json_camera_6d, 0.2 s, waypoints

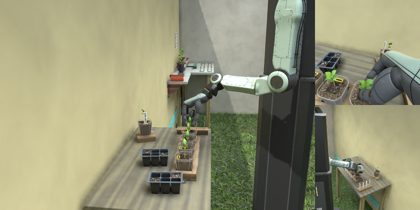R 165 90 1530, -13 97 -20, -97 -7 25, 5, tips 19 39 149, 21 72 150, 8 53 84, -13 49 75. Base. Camera 633, -3 -96 -27
{"arm": {"position": [0.165, 0.090, 1.530], "rotation": [-0.226, -0.226, -0.948, -0.966, -0.073, 0.248], "gripper": 0.005, "thumb": [0.019, 0.039, 0.149], "index": [0.021, 0.072, 0.150], "middle": [0.008, 0.053, 0.084], "ring": [-0.013, 0.049, 0.075]}, "base": [0.000, 0.000, 0.000]}

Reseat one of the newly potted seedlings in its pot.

{"arm": {"position": [0.165, 0.090, 1.530], "rotation": [-0.226, -0.226, -0.948, -0.966, -0.073, 0.248], "gripper": 0.012, "thumb": [0.020, 0.034, 0.149], "index": [0.021, 0.078, 0.150], "middle": [0.008, 0.052, 0.088], "ring": [-0.013, 0.048, 0.079]}, "base": [0.000, 0.000, 0.000]}
